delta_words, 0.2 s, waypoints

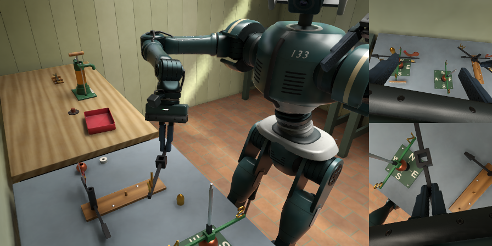R -54 460 661, -6 93 -37, -99 0 14, 7. L 268 158 423, -70 63 -33, -39 4 92, 110. Base. Camera 761, 0 50 87, 100 0 0

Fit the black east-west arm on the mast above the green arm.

R right 27 up 13 near 13 ccw 16 close 7 L right 0 B500500500
